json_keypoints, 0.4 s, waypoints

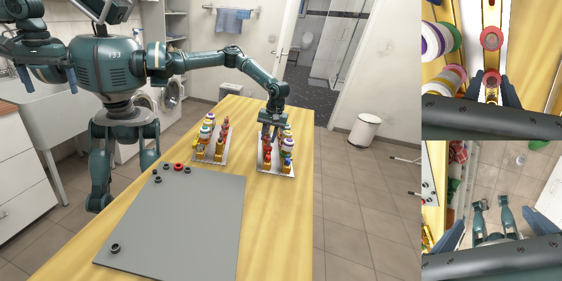R 347 -63 1151, 0 0 -100, 0 -100 0, 110. L 247 673 923, 0 0 -100, -50 -86 0, 32. Base. Camera 1007 332 1383, -84 11 -52, 9 99 6
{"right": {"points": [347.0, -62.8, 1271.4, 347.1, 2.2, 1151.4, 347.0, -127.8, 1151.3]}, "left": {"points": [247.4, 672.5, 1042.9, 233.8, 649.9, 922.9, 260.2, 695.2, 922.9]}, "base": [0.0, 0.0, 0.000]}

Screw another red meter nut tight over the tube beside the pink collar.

{"right": {"points": [346.8, -62.9, 1271.9, 346.9, 2.2, 1151.9, 346.9, -127.8, 1151.8]}, "left": {"points": [247.2, 672.3, 1043.0, 237.2, 670.8, 923.0, 256.9, 674.3, 923.0]}, "base": [0.2, -0.1, 0.000]}
